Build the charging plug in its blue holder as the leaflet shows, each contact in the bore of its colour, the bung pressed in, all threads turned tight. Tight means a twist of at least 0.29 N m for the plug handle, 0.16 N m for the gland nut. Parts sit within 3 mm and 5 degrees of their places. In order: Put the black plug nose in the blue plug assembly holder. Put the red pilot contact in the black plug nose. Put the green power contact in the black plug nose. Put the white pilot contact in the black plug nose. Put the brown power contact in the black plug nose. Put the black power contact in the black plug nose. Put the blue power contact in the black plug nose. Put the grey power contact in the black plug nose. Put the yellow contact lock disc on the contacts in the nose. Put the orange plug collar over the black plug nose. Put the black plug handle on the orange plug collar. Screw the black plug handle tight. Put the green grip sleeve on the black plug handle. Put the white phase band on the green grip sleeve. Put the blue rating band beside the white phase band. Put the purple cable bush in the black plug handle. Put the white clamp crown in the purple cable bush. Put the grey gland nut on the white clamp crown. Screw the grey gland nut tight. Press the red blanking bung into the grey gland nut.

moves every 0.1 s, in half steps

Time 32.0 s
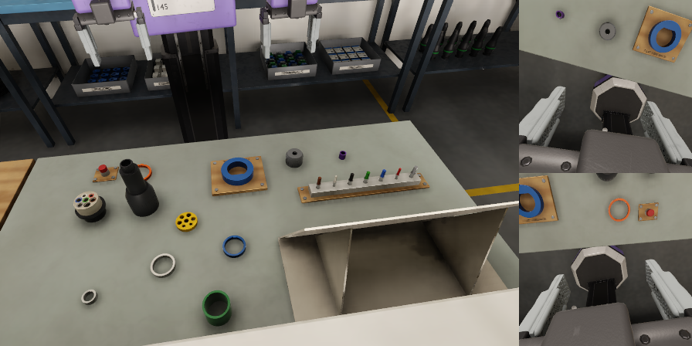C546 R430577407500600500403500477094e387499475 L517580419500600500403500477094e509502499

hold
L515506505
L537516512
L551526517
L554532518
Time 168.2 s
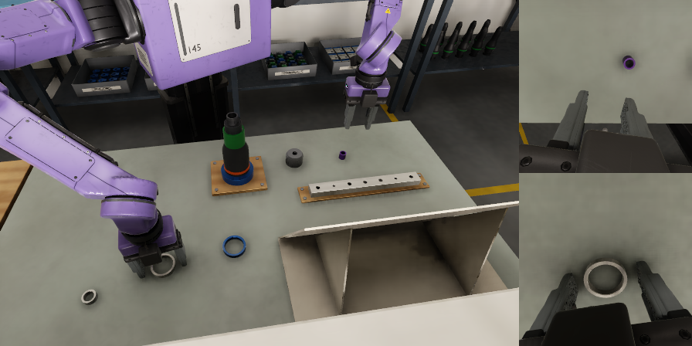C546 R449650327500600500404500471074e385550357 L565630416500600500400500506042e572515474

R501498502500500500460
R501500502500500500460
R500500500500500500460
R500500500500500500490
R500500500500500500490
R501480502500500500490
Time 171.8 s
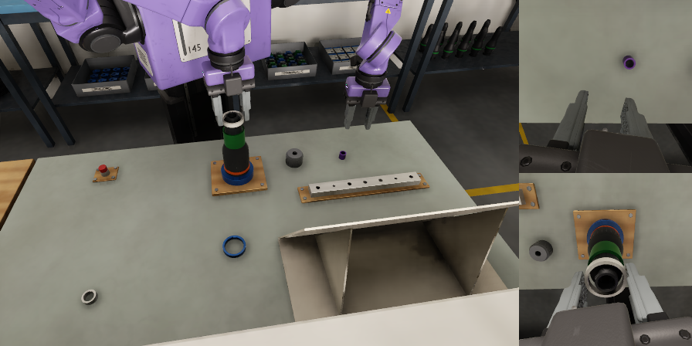C546 R486605391500600500404500471048e413513370 L565630416500600500400500506042e572515474

R499514498
R500514500
R500512500
R500512500
R498512501
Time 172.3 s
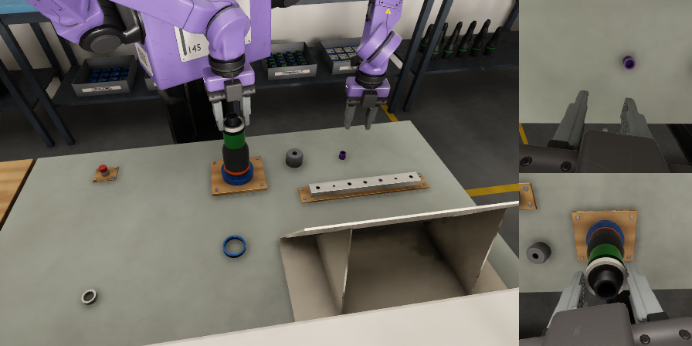C546 R485608391500600500404500471048e415513369 L565630416500600500400500506042e572515474

R498514501
R500514500
R500510500
hold
hold
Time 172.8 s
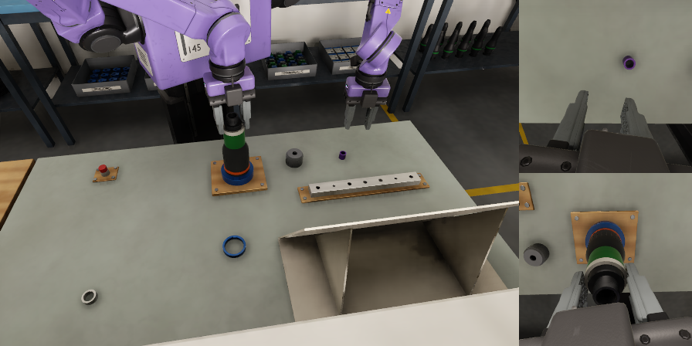C546 R485610391500600500404500471048e416514369 L565630416500600500400500506042e572515474

R500502500500500500526
hold
hold
hold
R500490500
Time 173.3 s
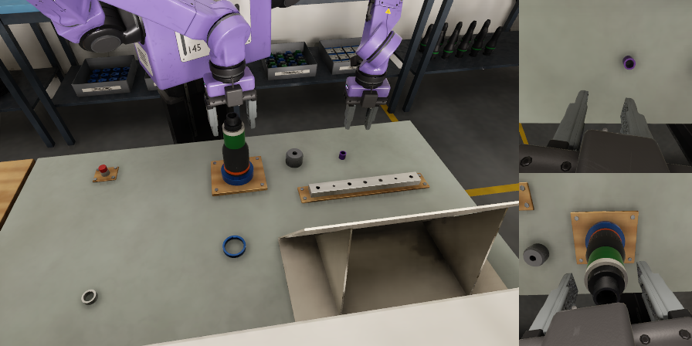C546 R485611391500600500404500471074e416514369 L565630416500600500400500506042e572515474

R499464496e477498502
R499444481
R499450447
R501472412
R501500389e472534472
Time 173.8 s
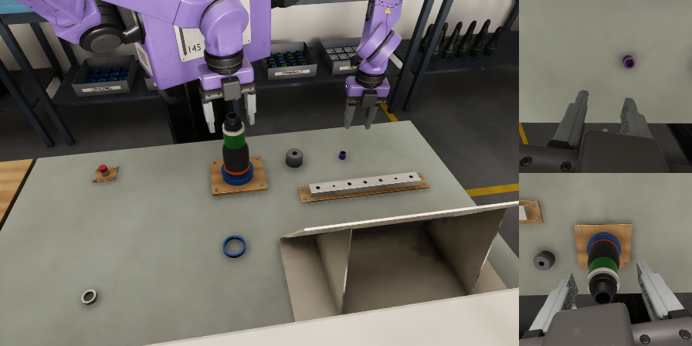C546 R485602380500600500404500471074e409514369 L565630416500600500400500506042e572515474

R501522380e483542466
R500540380e493546464
R499552385e501546468
R499564391e507550467
R500574399e513552467
